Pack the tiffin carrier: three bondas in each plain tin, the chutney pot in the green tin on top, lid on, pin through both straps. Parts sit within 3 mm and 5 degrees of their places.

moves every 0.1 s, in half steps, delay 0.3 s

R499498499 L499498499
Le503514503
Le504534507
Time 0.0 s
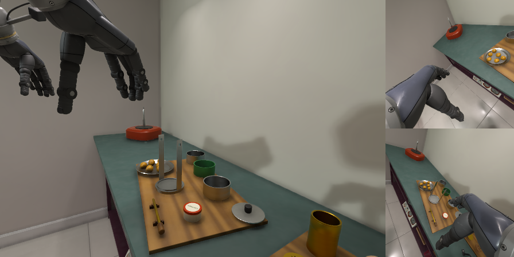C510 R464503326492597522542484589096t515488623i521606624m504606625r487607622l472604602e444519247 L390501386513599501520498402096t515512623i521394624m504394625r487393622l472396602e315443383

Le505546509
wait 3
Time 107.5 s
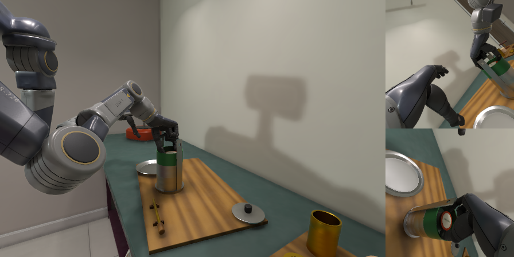C510 R481550412533593484553495585035t515512625i515581626m506544564r490541558l478541552e449529324 L451537455574568494434573518096t515518619i521388620m504387622r487387618l472390598e372552401

Rm500500504r500501504l501498504
Rt500504500i500496500m500500503r500501504l501499505
R499490499t500505500i500495500m500500502
R499480499
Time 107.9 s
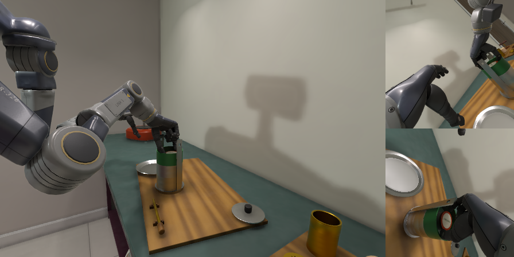C510 R481550412533593484553495585035t515513625i515581626m506544571r490539562l478540555e449529324 L451537455574568494434573518096t515518619i521388620m504387622r487387618l472390598e372552401

R499480499t500504500i500494500
R499486496t500504500i500494500
R499492496t500504500i500493500
R500496497t500504500i500493500
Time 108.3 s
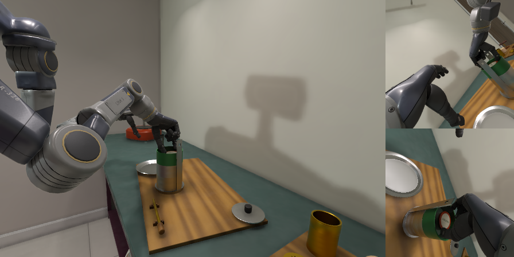C510 R481548412533593484553495585029t515517625i515577626m506544574r490540566l479539560e450528324 L451537455574568494434573518096t515518619i521388620m504387622r487387618l472390598e372552401

Rt500505500i500493500
Rt500505500i500493500
Rt499505500i500493500
Rt500505500i501493500
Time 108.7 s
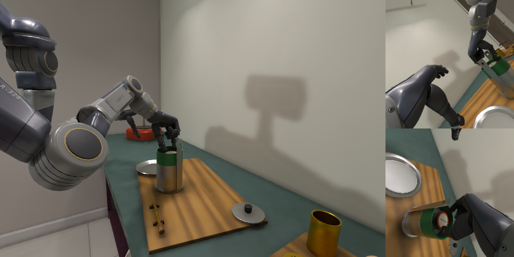C510 R481546412533593484553495585020t515521625i515569626m506544574r490540566l479539560e450527325 L451537455574568494434573518096t515518619i521388620m504387622r487387618l472390598e372552401

Rt500505500i501493500
Rt500506500i501493500
Rt500505500i501493500
Rt500506500i501494499
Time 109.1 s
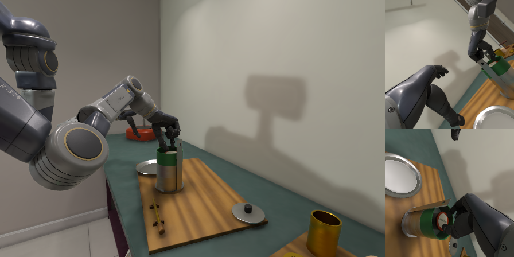C510 R481546412533593484553495585010t515527625i516560626m506544574r490540566l479539560e450527325 L451537455574568494434573518096t515518619i521388620m504387622r487387618l472390598e372552401

Rt500506500i500496499
Rt500506500
R507506493t500506499
R518514490t500505499
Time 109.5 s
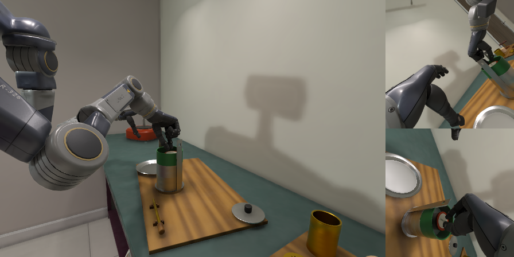C510 R481546412533593484553495585000t515534625i517552626m506544574r490540566l479539560e450527325 L451537455574568494434573518096t515518619i521388620m504387622r487387618l472390598e372552401

R515516489t500506498i501495498m500500499r500500499l500500499
R506512495i501494498m500500497r500500497l500500497
R500508497
Rt501504499m500500497r500500497l500500497
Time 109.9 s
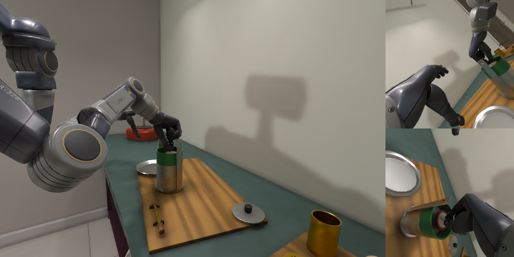C510 R483548411533593484553495584000t515539625i517552626m506544574r490540566l479539560e450528324 L451537455574568494434573518096t515518619i521388620m504387622r487387618l472390598e372552401

R490502501t501505498i501494498m500500497r500501497l500501498
R483502505t502509497i502490496m500500497
R484502503t502511496i502488495m500500497r500500497l501501498
R492500500m500500497r500500497l501501498
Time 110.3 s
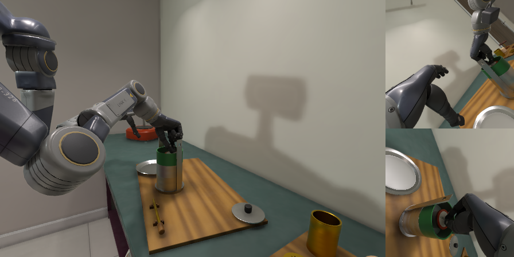C510 R484549411534593484553495585000t514540624i517551625m506544571r490540563l479539557e450529323 L451537455574567494434573518096t515518619i521388620m504387622r487387618l472390598e372552401

R496484498m500500497l500501498
R497468500i502489496m500500497r500501497l500500498
R499470499t502509497i502490497m500500497l500501498
Rt502511497i502489496m500501498
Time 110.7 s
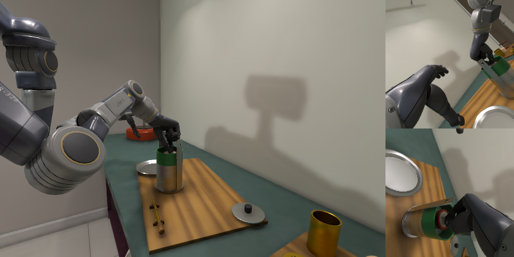C510 R482550412534593484553495585000t514540624i517550625m506544567r490541560l479541554e449529324 L451537455574568494434573518096t515518619i521388620m504387622r487387618l472390598e372552401

Rr500501499l500501499
Rt501508498i500495498m500501500
Rt501506499i500498500m500500503r500500502l501499502
Rt501505499i500499500m500499506r500499505l501498504
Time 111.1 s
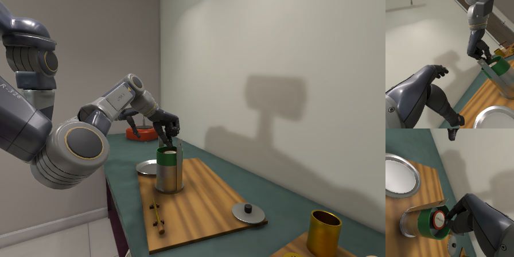C510 R482545412533593484553495585000t514539624i518549625m506544563r490542557l478542552e450527325 L451537455574568494434573518096t515518619i521388620m504387622r487387618l472390598e372552401

Rt501505499i500499500m500499506r500499505l501498505
Rt501506498i501495498r500499502l501499502
R499480499t501503499i500498499m500500502r500500502l500500502e511488503
R499452499t501493499i499509501m500500503r500500502l500500502e518476511
R502428496499500499500t500485500i498519501m500500504l500499503e522466518
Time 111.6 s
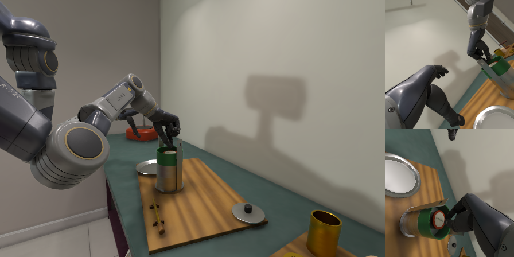C510 R482545412533593484553495585000t514540625i517552626m506544569r490541561l479540555e450527325 L451537455574568494434573518096t515518619i521388620m504387622r487387618l472390598e372552401

R508416491496500496500t500485500r500500502e524458521
R530446476492502488500t500490500i499516500r500500502
R558498456487502482500i500507499l500500501
R574536445484502482500r500499501
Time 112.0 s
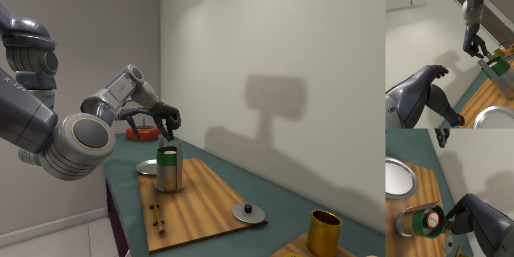C510 R483536412534593484553495585002t515533624i516557627m506544572r490541563l479540558e453523327 L451537455574568494434573518096t515518619i521388620m504387622r487387618l472390598e372552401

R577548445485500484500i500500499r500499501
R575552449489498485500
R572556452491498487500
R572556454489498488500
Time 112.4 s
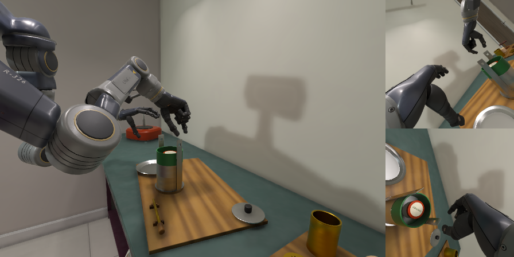C510 R494533404543587475554497584018t515524624i515570626m506544574r490541565l479539559e457520323 L451537455574568494434573518096t515518619i521388620m504387622r487387618l472390598e372552401

R572556454489498488500
R573558456491498487500e499508466
R573560456492498488500
R575558457493500490500
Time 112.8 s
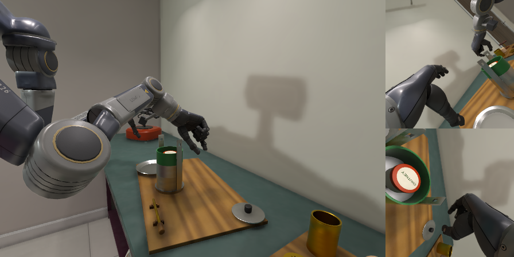C510 R511545393552580469553499585019t515523624i515570625m506544574r490540566l479539559e456525314 L451537455574568494434573518096t515518619i521388620m504387622r487387618l472390598e372552401

R573560459495500491500
R569558460496502493500
R562554464496504493500
R548540473497504494500
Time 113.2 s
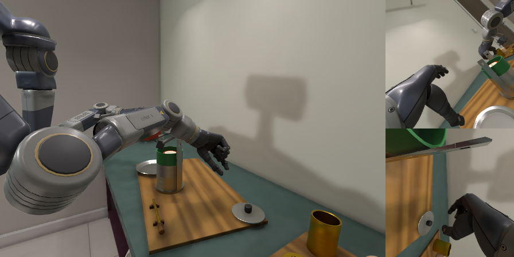C510 R528558384558573464552501585019t515523624i515570625m506544574r490540566l479539559e456526308 L451537455574568494434573518096t515518619i521388620m504387622r487387618l472390598e372552401

R531526480502504496500
R515512489
R503504495
hold
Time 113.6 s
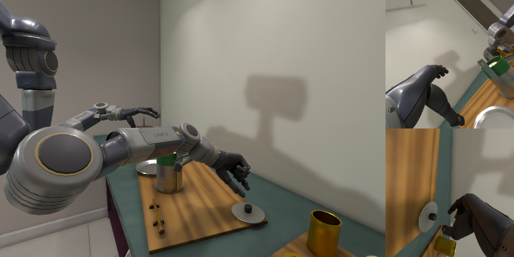C510 R542569376561568460554501584019t515523624i515570625m506544574r490540566l479539559e456526308 L451537455574568494434573518096t515518619i521388620m504387622r487387618l472390598e372552401

R499498499
hold
R499510499
R499526499
R497534500
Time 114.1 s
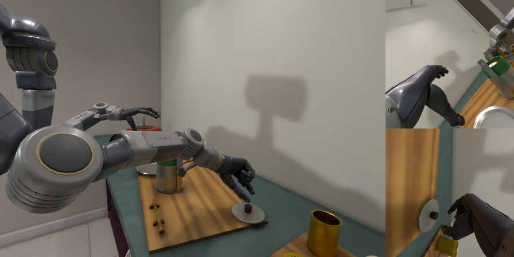C510 R544571375561568460555500584019t515523624i515570625m506544574r490540566l479539559e456526308 L451537455574568494434573518096t515518619i521388620m504387622r487387618l472390598e372552401

R497534500
R499528499
R499520499
R499512499500500500500
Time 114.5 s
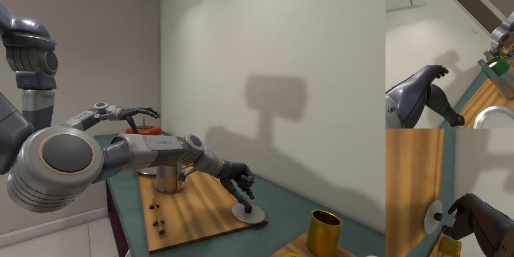C510 R544576375561568460555500584019t515523624i515570625m506544574r490540566l479539559e455527310 L451537455574568494434573518096t515518619i521388620m504387622r487387618l472390598e372552401

hold
hold
hold
hold
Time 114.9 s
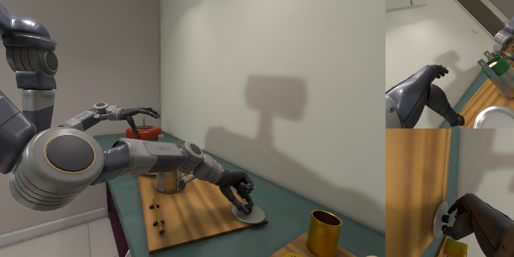C510 R544581375561568460555500583019t515523624i515570625m506544574r490540566l479539559e454527312 L451537455574568494434573518096t515518619i521388620m504387622r487387618l472390598e372552401

hold
R497496500
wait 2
Rt500502500i499499500
Rt500510500i500491500
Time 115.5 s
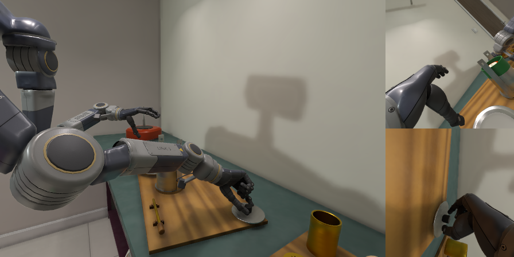C510 R544581375561568460555500584019t515523624i515570625m506544574r490540566l479539559e454527312 L451537455574568494434573518096t515518619i521388620m504387622r487387618l472390598e372552401

Rt500512500i500489500
Rt500503499i500497499
Rt501508497i501492497m500500498r500500498l500500499
Rt502516494i503484494m500500497r500500497l501500497
Rt502520493i503481493m500500497
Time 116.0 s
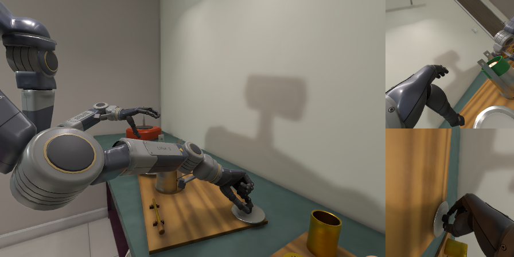C510 R544581375561568460555500583008t514531625i515564626m506544574r490540566l479539559e454527312 L451537455574568494434573518096t515518619i521388620m504387622r487387618l472390598e372552401

Rt502518494i503483494m500500497r500500497l501501497
R499498499t501511497i502489497m500500497r500500497
Rt501507498i501493498m500500497l500500498
Rm500500497r500500497l500500498
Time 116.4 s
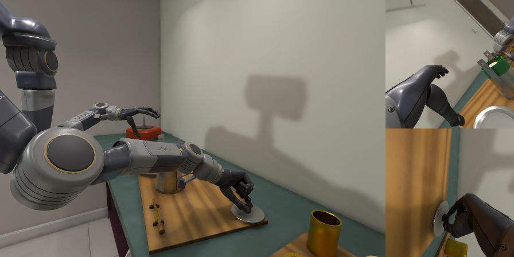C510 R544581375561568460555500583006t515532623i515562625m507544571r491540563l479539556e454527312 L451537455574568494434573518096t515518619i521388620m504387622r487387618l472390598e372552401

Rm500500497l500500498
R496480501m500500497r499501497l500501498
R491454502e509492489
R480432510m500500497l500501498e512492489
R465418521t500508498m500501498r500501499e509492492
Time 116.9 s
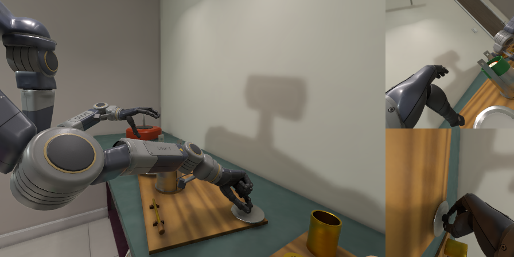C510 R544581375561568460555500583007t515531624i515563625m507544566r491540559l479540553e455527312 L451537455574568494434573518096t515518619i521388620m504387622r487387618l472390598e372552401

R454414530t500510497i501490497l500501499e508492500
R450414534t501512496i502488496r500501499e509488510
R447416537t501515496i502486496r500501499
R445420538t502516495i503484495r500501499
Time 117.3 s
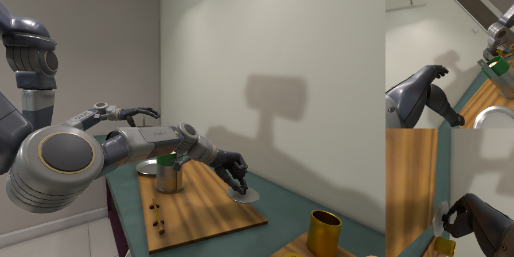C510 R539565379561568460555500584007t515531624i515563625m507545563r490541557l478541551e456526309 L451537455574568494434573518096t515518619i521388620m504387622r487387618l472390598e372552401

R444424539t502518494i503482494r500501499
R441424542t502518494
R438430545i503482493
R435434547
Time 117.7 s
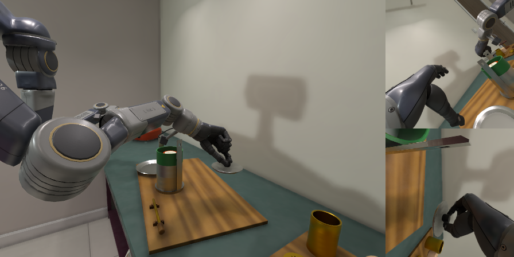C510 R527548387561568460555500584006t515532624i516562625m507545563r490542556l478542551e458523311 L451537455574568494434573518096t515518619i521388620m504387622r487387618l472390598e372552401

R431442551
R428452554e500470557
R424468560e492472560
R423484561e482478564
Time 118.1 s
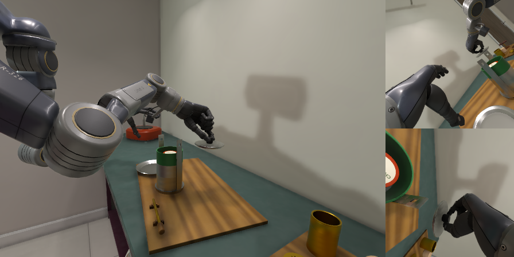C510 R514533397561568460555500584006t515532624i516562625m507545563r490543556l478542551e459519320 L451537455574568494434573518096t515518619i521388620m504387622r487387618l472390598e372552401

R426502558
R433514554
R448516541500502500500
R465512526
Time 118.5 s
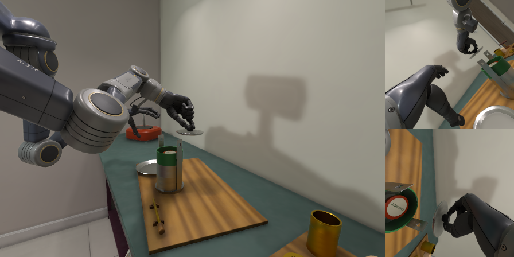C510 R497528411561568460555500583006t515532624i516562625m507545563r490543556l478542551e457513333 L451537455574568494434573518096t515518619i521388620m504387622r487387618l472390598e372552401

R481506512
hold
hold
hold
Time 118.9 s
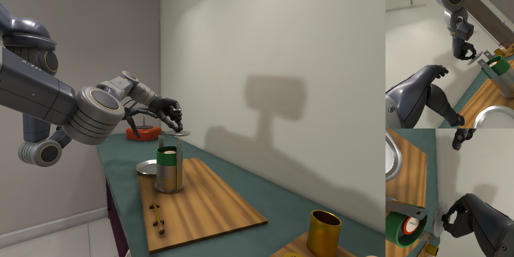C510 R488531420560568459556500583006t515532624i516562625m507545563r490543556l478542551e451512343 L451537455574568494434573518096t515518619i521388620m504387622r487387618l472390598e372552401

R489516485503500497500
R482534473506500495500
R475544466
R472544466
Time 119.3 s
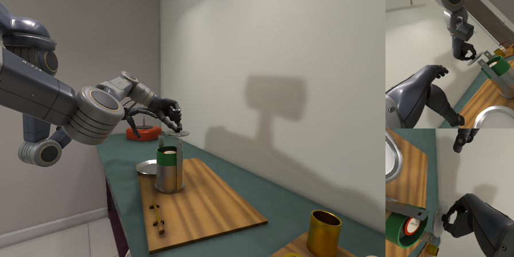C510 R487531419561568459556500583006t515532624i516562625m507545563r490543556l478542551e451512343 L451537455574568494434573518096t515518619i521388620m504387622r487387618l472390598e372552401

R479538476
R488528487
R495520494t503519494
R497514497
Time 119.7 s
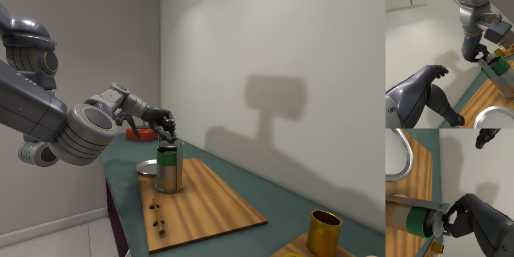C510 R482541413562568461556497583006t515532624i516562625m507545563r490543556l478542551e450520337 L451537455574568494434573518096t515518619i521388620m504387622r487387618l472390598e372552401

R500508497
hold
hold
R499498499
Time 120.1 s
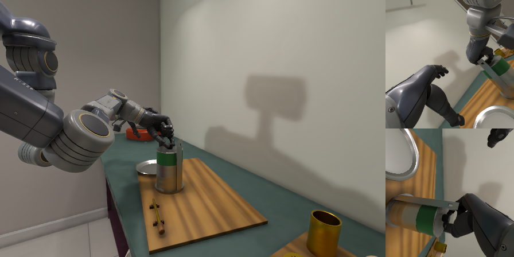C510 R481545412562568461556497583006t515532624i516562625m507545563r490543556l478542551e448523335 L451537455574568494434573518096t515518619i521388620m504387622r487387618l472390598e372552401

hold
hold
hold
Rt502512497i501489497
Rt500502500i500498500
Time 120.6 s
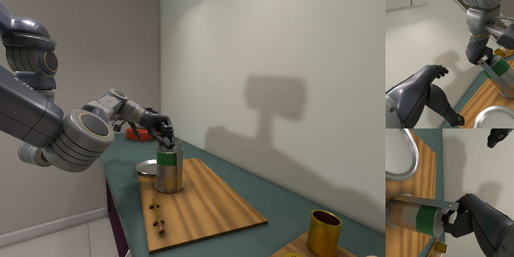C510 R481545412562568461556497583006t515532624i516562625m507545563r490543556l478542551e448523335 L451537455574568494434573518096t515518619i521388620m504387622r487387618l472390598e372552401

Rt500499500i500501500
Rt500498500i500502500
Rt500497500i500502500
hold
Rr500500501
Rt501498500i500501500m500499505r500497503l500500503
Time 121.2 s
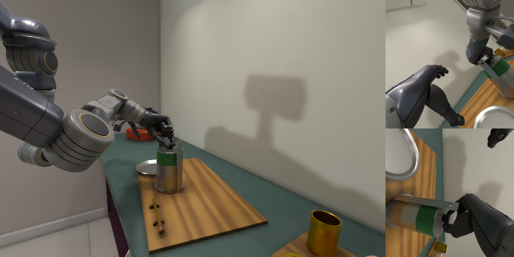C510 R481545412562568461556497583010t514530624i516564625m507545563r490543556l478542551e448523335 L451537455574568494434573518096t515518619i521388620m504387622r487387618l472390598e372552401

Ri500502500m500498507r500498506l500499504
Ri499502500m500498508r500499504l501498506
Rt500499500m500498504r500500503
Rm500500502r500501504l500500502
Rm499500502l500500502
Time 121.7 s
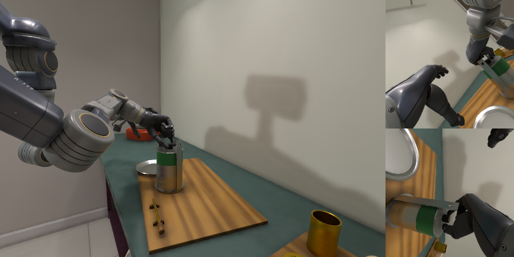C510 R481545412562568461556497583013t515527624i516567625m507543569r490540560l478541554e448523335 L451537455574568494434573518096t515518619i521388620m504387622r487387618l472390598e372552401

Rr500500502
Rm500501502r500500502
R499492496r500499501l500499501
R499472496m500501501
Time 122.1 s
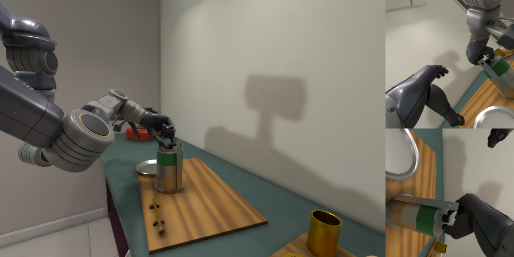C510 R481545412562568461556497583014t515526624i515568625m506542573r490541565l478540559e448523335 L451537455574568494434573518096t515518619i521388620m504387622r487387618l472390598e372552401

R497454497
R497440497
R499440499
R499456499
R499474499
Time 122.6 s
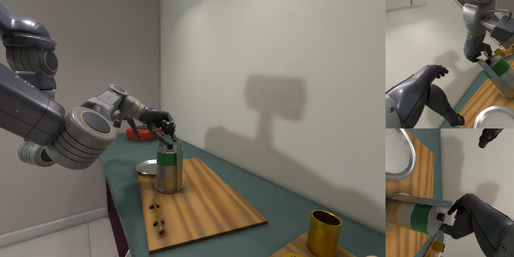C510 R481540412562568461556497583014t515526624i515568625m506543574r490540566l478539560e449522336 L451537455574568494434573518096t515518619i521388620m504387622r487387618l472390598e372552401

R497488497
hold
hold
R500498497
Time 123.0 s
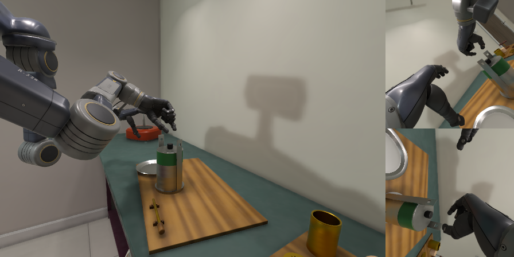C510 R481530412562568461556497583014t515526624i515568625m506543574r490540566l478539560e451518338 L451537455574568494434573518096t515518619i521388620m504387622r487387618l472390598e372552401

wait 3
R500500497
hold
hold
R499498499
Rt500499500i500501500
Rt500493501i500509502m500500508
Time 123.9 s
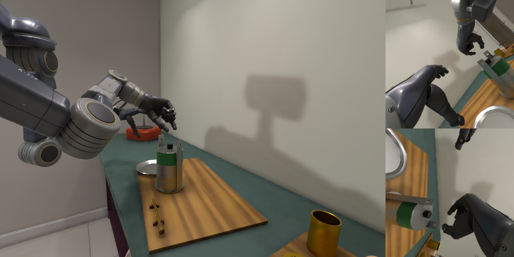C510 R482530412562568461556497583014t515526624i515568625m506543574r490540566l478539560e451518338 L451537455574568494434573518096t515518619i521388620m504387622r487387618l472390598e372552401

Rt500480502i503522502m499507527
Rt500471501i507531500m498533546
Rt500471497i506526497m499554540
Rt500481496i503514497m501548521
Ri503506498m501529504
Rm501515500
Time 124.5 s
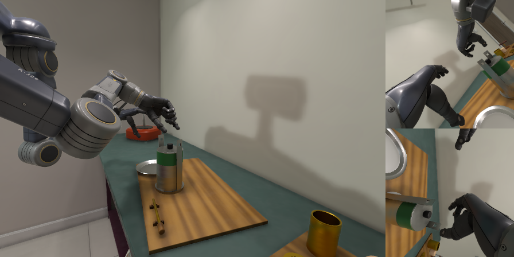C510 R482530412562568461556497583048t515507627i518590628m505551604r490540566l478539560e451518338 L451537455574568494434573518096t515518619i521388620m504387622r487387618l472390598e372552401

hold
hold
Rt500499500
hold
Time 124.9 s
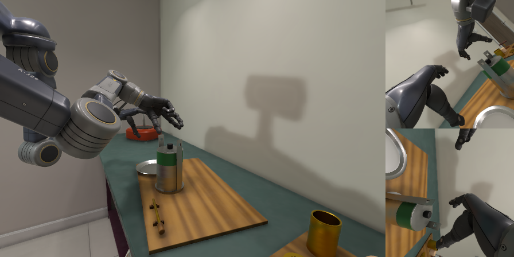C510 R482530412562568461556497583096t515489623i523602625m506602625r490540566l478539560e451518338 L451537455574568494434573518096t515518619i521388620m504387622r487387618l472390598e372552401

R501498489503500500500t500513502i500495500m500493500
R508498466511504503500t500517502i500489500m500488500
R516498443518508508500t500515501m500488500
R524498425522514513500t500510500m500488500e511530437
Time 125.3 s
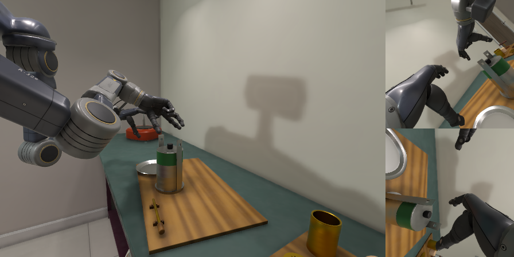C510 R482530412562568461556497583096t515488623i524603625m506606625r490540566l478539560e451518338 L451537455574568494434573518096t515518619i521388620m504387622r487387618l472390598e372552401

R526502418523518514500t500511499i500493499m500488500
R520514420523518514500t500513500i500489500m500488500
R511528423523520517500t500512500i500488500m500488500
R506542425522522518500t500510500i500488500m500488500
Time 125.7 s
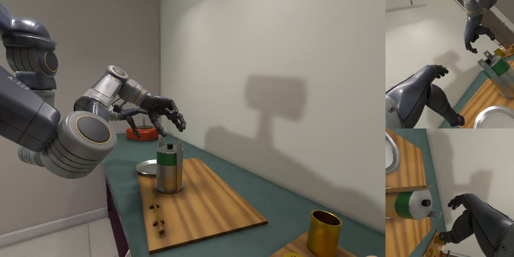C510 R486530400554577467562489577069t515507625i524591625m506590625r490540566l478539560e453523328 L451537455574568494434573518096t515518619i521388620m504387622r487387618l472390598e372552401

R501556426522520518500t500509500i500488500m500488500
R497566428522520518500t500499500i500499500m500499500
R494570427519522518500t501506499i500497499m500497499r500500499l501500499
R491576430517522519500t500502500i500495500m500497500r500500501l501500500e421544447
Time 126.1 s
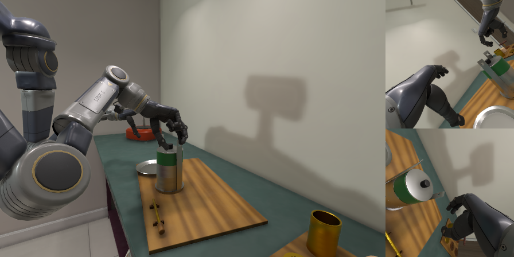C510 R488538383539588474575486565039t515521624i524576626m506574625r490540566l478539560e448533313 L451537455574567494434573518096t515518619i521388620m504387622r487387618l472390598e372552401

R490578434519520521500t500505499i500495500m500496500r499500500
R489578437520518522500t500499500i500500501m500500501r500500501
R492572440519518521500t500502500i500499500m500499500
R496560445517516519500t501507499i500496499m500496499r500501498l500500498
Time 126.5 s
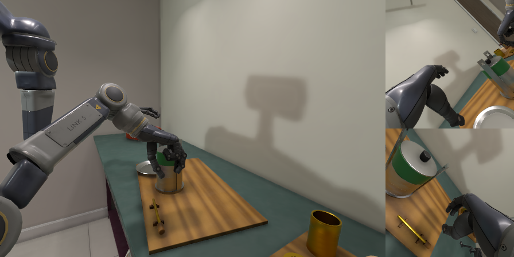C510 R486555368522596484586489550029t515526624i524570625m506569625r490540566l479539559e431545300 L451537455574568494434573518096t515518619i521388620m504387622r487387618l472390598e372552401

R497546454515514516500t500499500i500498499m500499499r500501500l500501500
R499530466511510512500t500498500m501500500r500500501l500500501 L499498499
R498516480507506507500t499496501i500501501m500502501l500500501
hold
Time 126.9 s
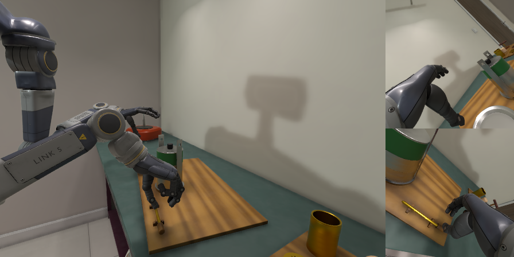C510 R484570357505600496593497537022t516530624i524567625m506567625r490541565l479539559e410551296 L451537455574568494434573518096t515518619i521388620m504387622r487387618l472390598e372552401

R500500497
hold
hold
hold
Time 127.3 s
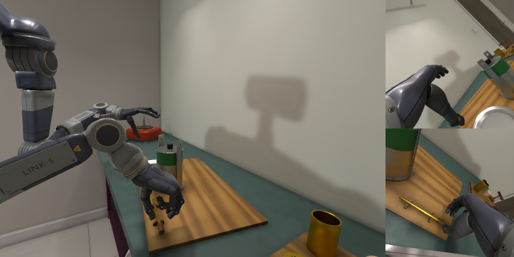C510 R484573353500600501594500534027t515526624i524568626m506568625r490540566l479539560e404552296 L451537455574568494434573518096t515518619i521388620m504387622r487387618l472390598e372552401

hold
R497500500
hold
R496500498
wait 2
R499516499
R499532499
